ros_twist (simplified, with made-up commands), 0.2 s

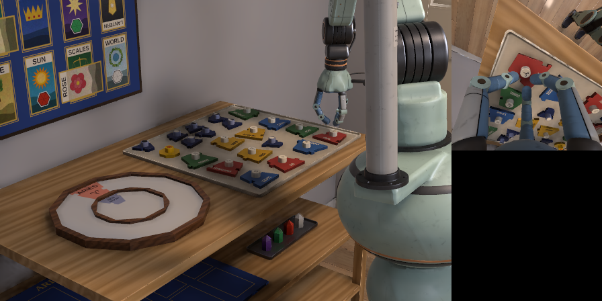R 361 -382 59, 0 1 -100, 0 100 1, 20, tips 0 -24 144, 13 8 143, -13 8 143. Base. Camera -551 1220 707, 58 -72 -37, -78 -63 -1

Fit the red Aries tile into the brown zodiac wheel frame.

twist: {linear: {x: 0.003, y: -0.007, z: -0.015}, angular: {x: 0.00, y: 0.00, z: 0.00}}
gripper: {position: 0.031}
thumb: {thumb_x: 0.000, thumb_y: -0.020, thumb_z: 0.015}
index: {index_x: 0.043, index_y: 0.027, index_z: 0.024}
middle: {middle_x: -0.043, middle_y: 0.027, middle_z: 0.024}
cmd_vel: {linear: {x: 0.000, y: 0.000}, angular: {z: 0.00}}
